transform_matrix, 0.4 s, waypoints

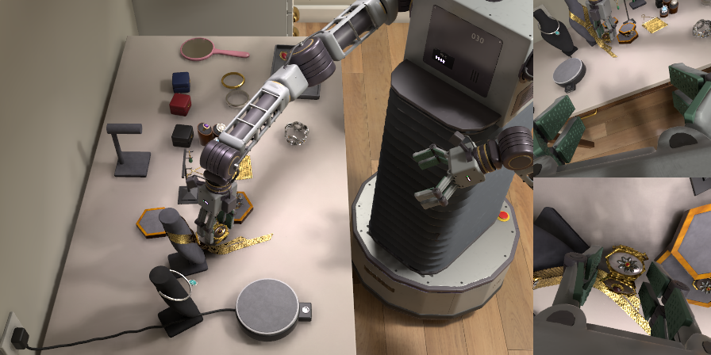R 821 -170 43, 17 0 -99, -98 -10 -17, 60. L 466 166 218, 56 -62 -55, -76 -65 -4, 112. Camera 1389 686 1432, -42 -49 -76, -73 68 -2
right matrix: 0.097 -0.981 0.170 0.821 -0.995 -0.099 -0.004 -0.170 0.021 -0.169 -0.985 0.043; gripper: 0.060
left matrix: 0.333 -0.759 0.560 0.466 -0.438 -0.650 -0.620 0.166 0.835 -0.039 -0.549 0.218; gripper: 0.112

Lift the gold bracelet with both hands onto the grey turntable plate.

right matrix: 0.097 -0.981 0.170 0.822 -0.995 -0.099 -0.004 -0.170 0.021 -0.168 -0.985 0.040; gripper: 0.038
left matrix: 0.332 -0.759 0.560 0.466 -0.439 -0.650 -0.620 0.166 0.835 -0.040 -0.549 0.218
